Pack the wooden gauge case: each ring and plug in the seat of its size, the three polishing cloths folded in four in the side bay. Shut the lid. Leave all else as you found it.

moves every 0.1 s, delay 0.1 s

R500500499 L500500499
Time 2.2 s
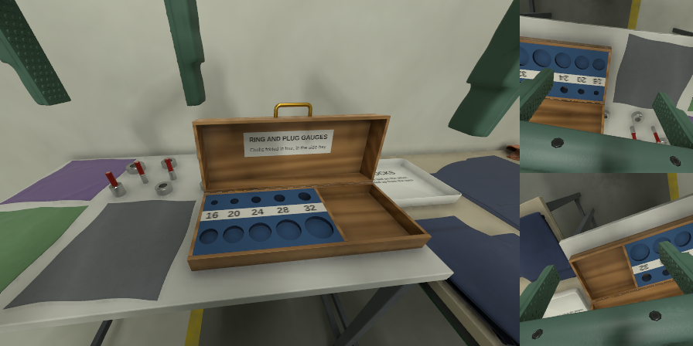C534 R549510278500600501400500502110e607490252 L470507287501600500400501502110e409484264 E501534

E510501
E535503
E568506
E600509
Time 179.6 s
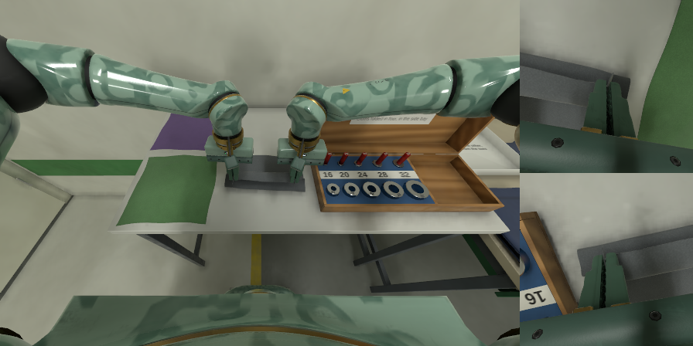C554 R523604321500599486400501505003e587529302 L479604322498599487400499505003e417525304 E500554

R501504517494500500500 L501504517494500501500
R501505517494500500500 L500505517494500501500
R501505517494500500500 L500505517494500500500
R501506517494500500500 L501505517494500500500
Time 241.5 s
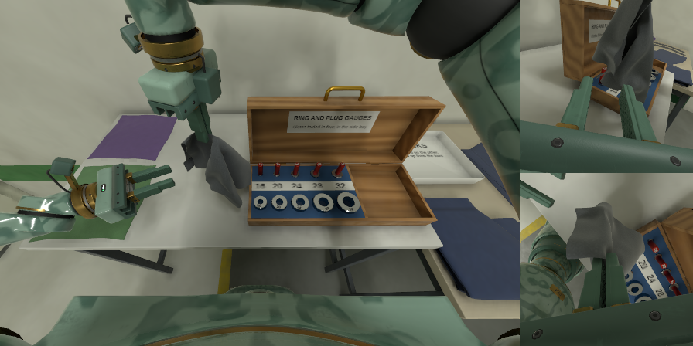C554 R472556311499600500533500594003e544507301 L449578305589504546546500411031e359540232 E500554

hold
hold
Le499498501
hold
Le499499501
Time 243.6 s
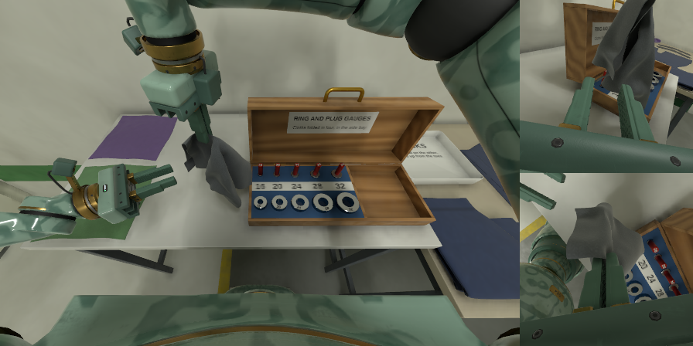C554 R472557312499600500533500594003e544508301 L452577306587504549549501413028e360541235 E500554

L518498507e503527504
L512499507e503521504
L509500505
L506500503
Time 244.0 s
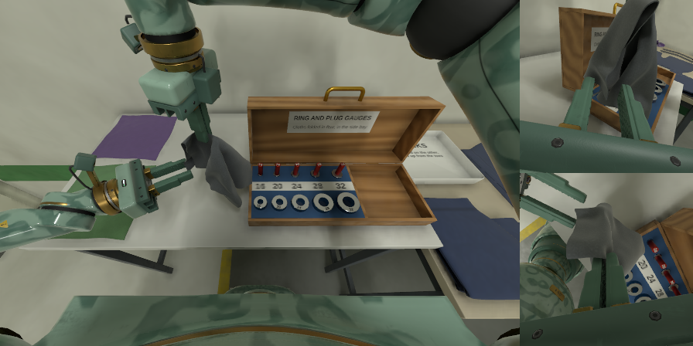C554 R472556311499600500533500594003e544507301 L459576309586503551551500414028e361550236 E500554

L503499502
hold
hold
hold
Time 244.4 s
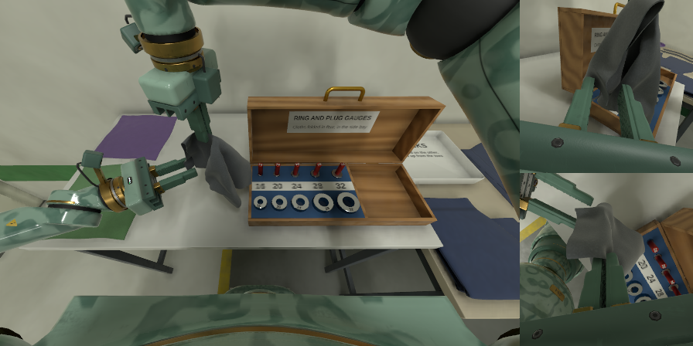C554 R472556311499600500533500594003e544507301 L460576310586503551551500414028e361552237 E500554

hold
L501499499500500500473
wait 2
L500500500
hold
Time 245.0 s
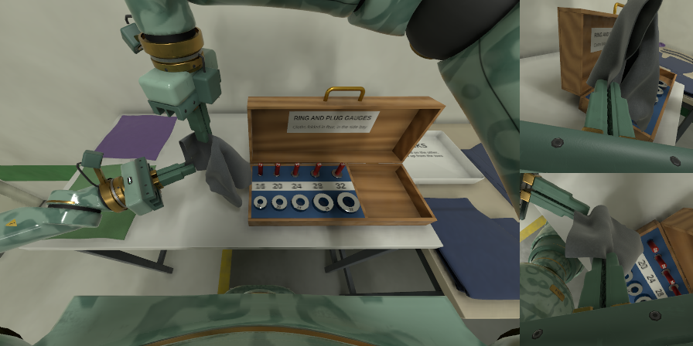C554 R472556311499600500533500594003e544507301 L460576310586504551551500414002e361552237 E500554

hold
hold
hold
hold
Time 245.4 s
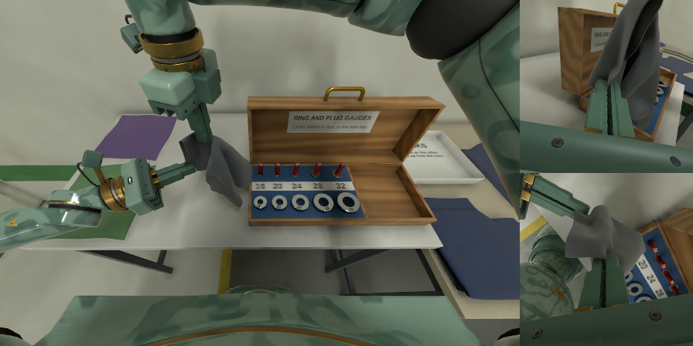C554 R472556311499600500533500594003e544507301 L460576310586503551551500414002e361552237 E500554

hold
hold
hold
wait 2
R500500499500500500528
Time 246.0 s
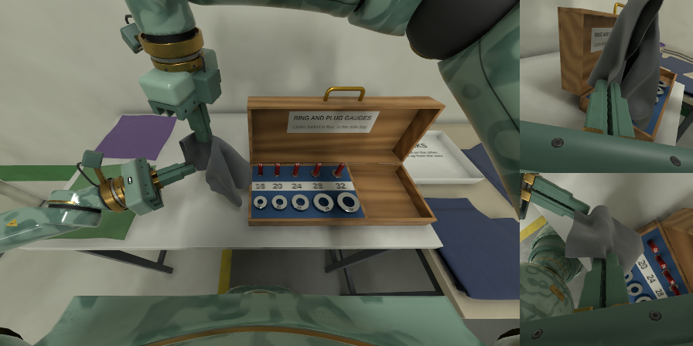C554 R472556311499600500533500594003e544507301 L460576310586503551551500414002e361552237 E500554

hold
hold
hold
hold
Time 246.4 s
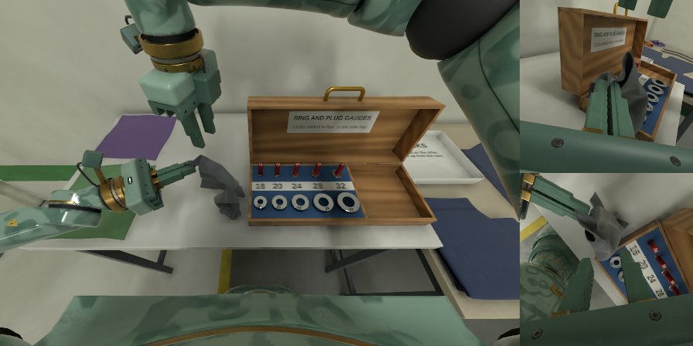C554 R472556311499600500533500594031e544507301 L460576310586504551551500414002e361552237 E500554

hold
hold
R501499500
hold
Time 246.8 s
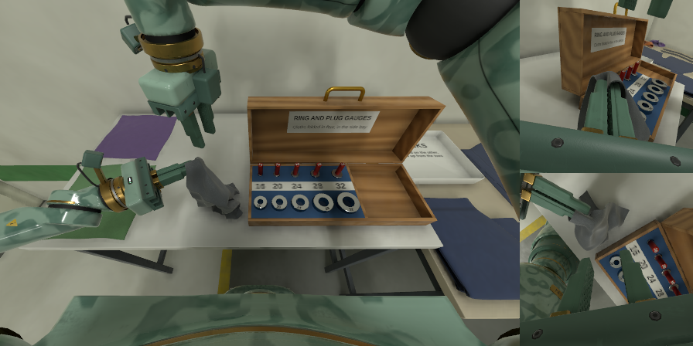C554 R472556311499600500533500595031e544507301 L460576310586504551551500414002e361552237 E500554

hold
hold
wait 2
R502496499 L497498501499501502500
R504491499501500502500 L492496503498503505500
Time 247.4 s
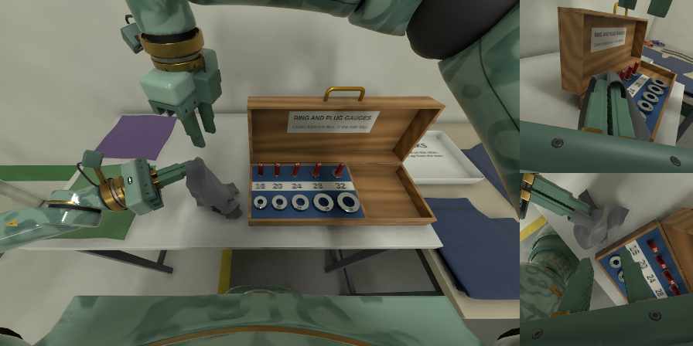C554 R472556311499600500533500594031e544507301 L460576310586504551551500414002e361551237 E500554

R506487500501500504500 L487494505496505509500
R509485500501500505500 L484492507495506511500
R510487499502500507500 L484490508494506512500
R510491498504501509500 L486489507493505513500
